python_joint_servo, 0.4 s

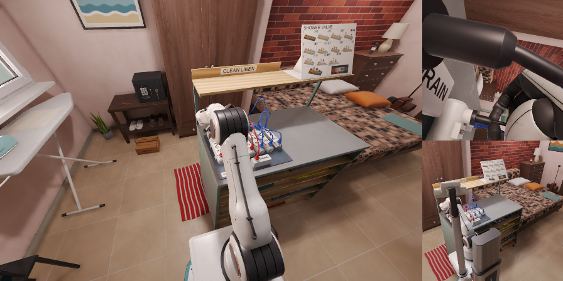R joints 1 43 82 -109 74 32, 754 -263 967, -26 -86 -44, 93 -35 11, 0, tips 21 55 153, 27 75 155, 9 64 89, -14 61 80, -32 59 72. Torso joints 470. Base. Head -15 43. Camera 23 135 1542, 71 -19 -68, -26 -97 0
arm.servo_j([0.009, 0.751, 1.425, -1.896, 1.291, 0.566])
arm.gripper.move(0.000)
arm.move_thumb(0.021, 0.055, 0.153)
arm.move_index(0.027, 0.075, 0.155)
arm.move_middle(0.009, 0.064, 0.089)
arm.move_ring(-0.014, 0.061, 0.080)
arm.move_little(-0.032, 0.059, 0.072)
torso.move(0.470)
base.move(0.000, 0.000, 0.000)
head.move(-0.262, 0.750)

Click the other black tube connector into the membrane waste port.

arm.servo_j([0.009, 0.750, 1.427, -1.898, 1.290, 0.566])
arm.gripper.move(0.013)
arm.move_thumb(0.025, 0.042, 0.156)
arm.move_index(0.025, 0.092, 0.157)
arm.move_middle(0.008, 0.062, 0.104)
arm.move_ring(-0.014, 0.058, 0.092)
arm.move_little(-0.030, 0.056, 0.080)
